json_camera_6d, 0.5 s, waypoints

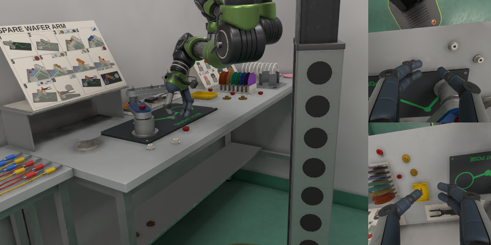R 144 -316 1554, 6 95 30, -59 27 -76, 32, tips 0 -25 145, 12 24 147, -12 24 147. L -18 -27 1191, 5 96 29, -71 24 -66, 29, tips 0 24 145, 12 -23 146, -12 -22 146. Base. Camera 403, -6 -95 -30
{"right": {"position": [0.144, -0.316, 1.554], "rotation": [0.802, 0.131, -0.583, -0.594, 0.273, -0.756], "gripper": 0.032, "thumb": [0.000, -0.025, 0.145], "index": [0.012, 0.024, 0.147], "middle": [-0.012, 0.024, 0.147]}, "left": {"position": [-0.018, -0.027, 1.191], "rotation": [0.705, 0.171, -0.688, -0.707, 0.242, -0.664], "gripper": 0.029, "thumb": [0.000, 0.024, 0.145], "index": [0.012, -0.023, 0.146], "middle": [-0.012, -0.022, 0.146]}, "base": [0.000, 0.000, 0.000]}

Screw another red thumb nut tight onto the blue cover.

{"right": {"position": [0.144, -0.316, 1.554], "rotation": [0.802, 0.132, -0.583, -0.594, 0.273, -0.756], "gripper": 0.031, "thumb": [0.000, -0.024, 0.145], "index": [0.012, 0.024, 0.146], "middle": [-0.012, 0.024, 0.147]}, "left": {"position": [0.001, -0.029, 1.238], "rotation": [0.644, 0.195, -0.740, -0.763, 0.234, -0.603], "gripper": 0.029, "thumb": [0.000, 0.023, 0.145], "index": [0.012, -0.023, 0.146], "middle": [-0.012, -0.022, 0.147]}, "base": [0.000, 0.000, 0.000]}
